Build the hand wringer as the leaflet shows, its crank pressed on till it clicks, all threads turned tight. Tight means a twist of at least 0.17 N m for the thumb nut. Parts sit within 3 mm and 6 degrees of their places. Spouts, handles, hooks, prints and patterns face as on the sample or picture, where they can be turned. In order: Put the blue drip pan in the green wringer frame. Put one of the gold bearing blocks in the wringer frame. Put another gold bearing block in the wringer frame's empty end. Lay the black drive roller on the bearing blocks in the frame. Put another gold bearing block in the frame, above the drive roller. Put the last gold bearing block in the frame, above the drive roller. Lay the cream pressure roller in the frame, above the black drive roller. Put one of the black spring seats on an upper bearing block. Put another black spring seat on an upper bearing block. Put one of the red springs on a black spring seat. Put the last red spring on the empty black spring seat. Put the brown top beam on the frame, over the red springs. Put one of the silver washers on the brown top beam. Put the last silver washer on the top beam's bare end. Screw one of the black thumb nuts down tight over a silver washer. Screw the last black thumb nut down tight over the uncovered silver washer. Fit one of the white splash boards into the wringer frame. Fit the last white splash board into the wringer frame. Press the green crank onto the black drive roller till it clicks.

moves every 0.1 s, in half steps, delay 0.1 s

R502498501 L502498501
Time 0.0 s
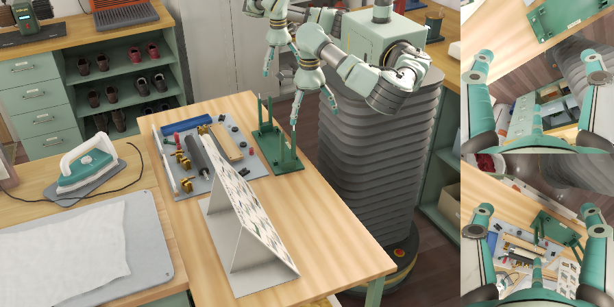C536 R530681630500600500529500404142t500418647i571541647m429541647e513642695 L545681546500600500470500596142t500582647i571459647m429459647e588641493

B500499503
B499496509
B499491519
R503498505 L503496505 B498486529
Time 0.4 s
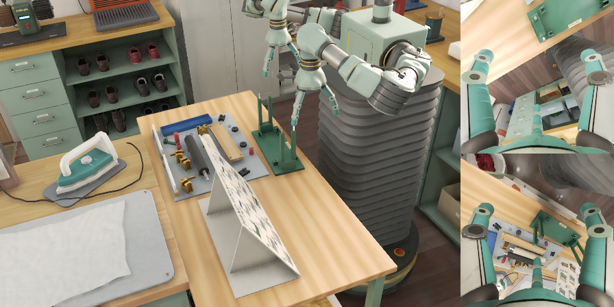C536 R529681629500600500531500405142t500418647i571541647m429541647e511642693 L547681544500600500468500595142t500582647i571459647m429459647e591641494

B498481539
B497476548
B497472557
B497469564
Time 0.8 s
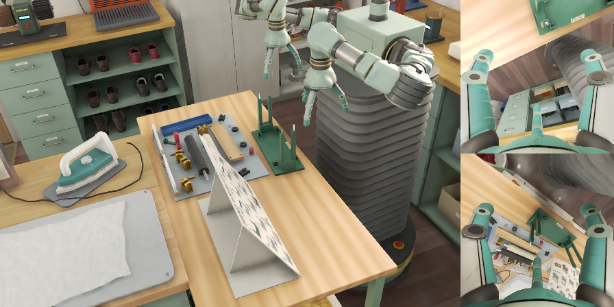C536 R528681626500600500544500410142t500418647i571541647m429541647e502642688 L556681545500600500456500590142t500582647i571459647m429459647e606641500

L501498502 B497467570
B497464576
B497462580
B497460584
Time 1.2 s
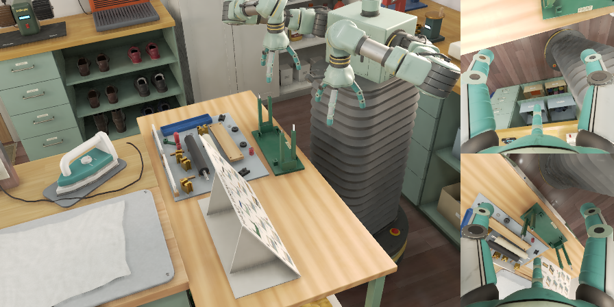C536 R527681619500600500561500421142t500418647i571541647m429541647e488642674 L571681546500600500438500579142t500582647i571459647m429459647e630641512

B497459586
B497458587
B497458586
B497459585
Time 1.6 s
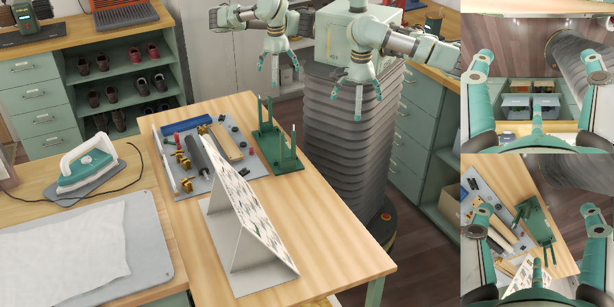C536 R526681612500600500579500438142t500418647i571541647m429541647e476642655 L588681551500600500421500561142t500582647i571459647m429459647e653641533

B497461582
B497463578
B497465573
B497467568
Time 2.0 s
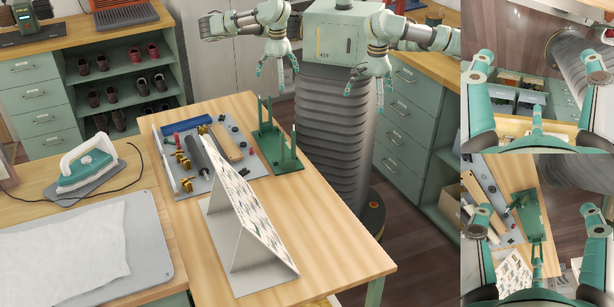C536 R528681605500600500591500458142t500418647i571541647m429541647e469642636 L601681560500600500409500542142t500582647i571459647m429459647e668641557

B497471561
B497475553
B498479544
B498483535
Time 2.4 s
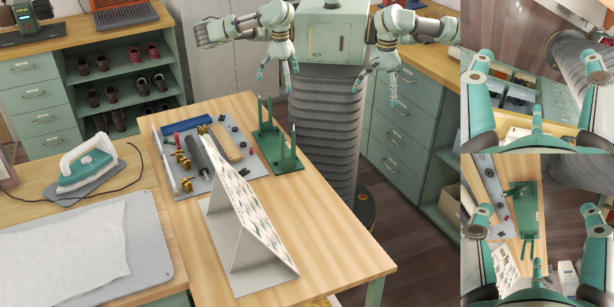C536 R530681601500600500596500472142t500418647i571541647m429541647e467642622 L609681567500600500404500527142t500582647i571459647m429459647e676641575

B499488525
B499493515
hold
hold
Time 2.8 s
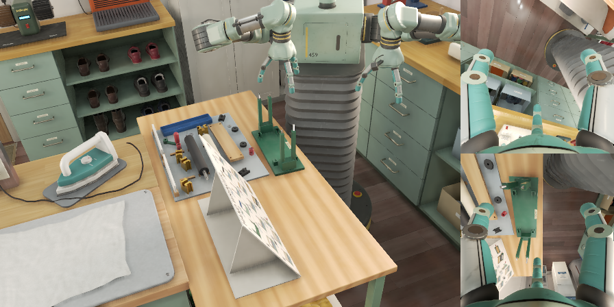C536 R530681599500600500597500477142t500418647i571541647m429541647e466642617 L611681570500600500403500523142t500582647i571459647m429459647e678641581

hold
hold
hold
hold
R483506508500504500500t500506500i495497500m505497500
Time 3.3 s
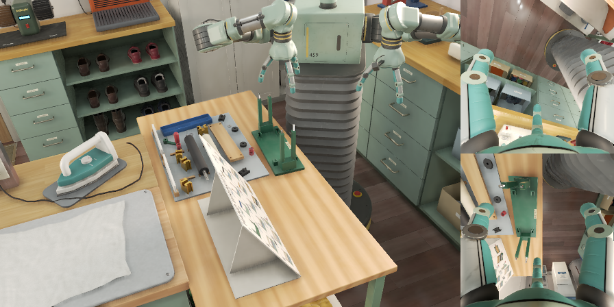C536 R531681599500600500597500477142t500418647i571541647m429541647e466642618 L612681570500600500403500523142t500582647i571459647m429459647e678641581

R465514513500510500500t500512500i490494500m510494500
R438526522500518500500t500511500i490494500m510494500
R415534528500524500500t500509499i491495499m509495499
R397544535500528500500t500506500i491495500m509495500
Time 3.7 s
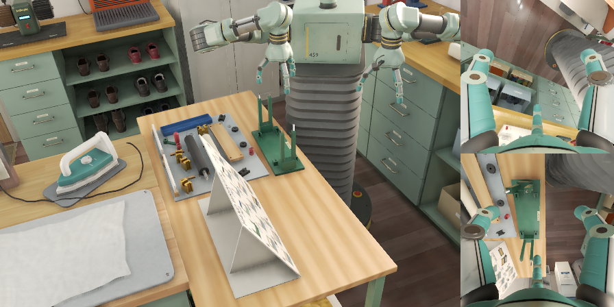C536 R524684601500600500596500471124t500430647i560535647m440535647e459646625 L612681570500600500403500523142t500582647i571459647m429459647e678641581

R385550538500532500500t500505500i490495500m510495500
R381552539500532500500t500506500i490494500m510494500
R379552539500534500500t500507500i496498500m504498500
R381552539499534502500t500508500i496498500m504498500
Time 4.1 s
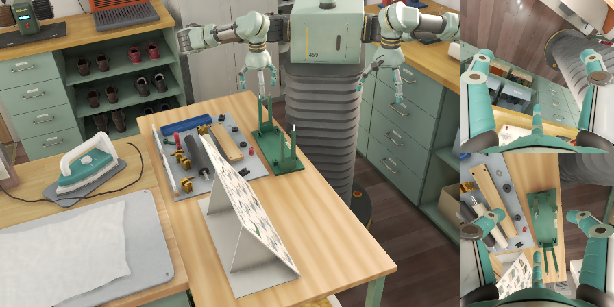C536 R504693607501600500588499453102t500437647i549529647m451529647e445654645 L611681570500600500403500523142t500582647i571459647m429459647e678641581

R381552539499534502500t500503500i499499500m501499500
R381552537499534502500t500505500i487492499m513492499
R381552537499534502500t500499500i499499500m501499500
R381552537499534502500t500503500i496498500m504498500
